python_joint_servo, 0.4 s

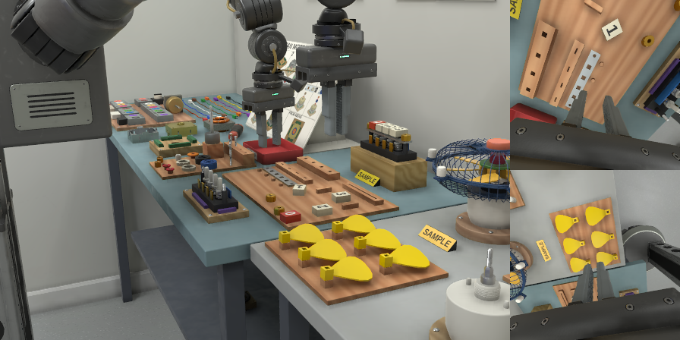R joints 134 47 -129 120 -71 22 63, 450 -350 1073, 0 0 -100, -100 -7 0, 8. L joints 108 9 -117 104 -62 12 -68, 488 81 952, 0 0 -100, -95 -32 0, 28. Torso joints 748. Base. Camera 69 -1175 1274, 28 92 -28, 95 -30 -3
right.servo_j([2.335, 0.814, -2.260, 2.094, -1.241, 0.386, 1.097])
right.gripper.move(0.008)
left.servo_j([1.886, 0.153, -2.050, 1.814, -1.081, 0.205, -1.184])
left.gripper.move(0.028)
torso.move(0.748)
base.move(0.000, 0.000, 0.000)

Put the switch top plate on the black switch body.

right.servo_j([2.336, 0.813, -2.259, 2.094, -1.242, 0.387, 1.098])
right.gripper.move(0.009)
left.servo_j([1.829, 0.152, -2.164, 1.704, -0.991, 0.186, -1.540])
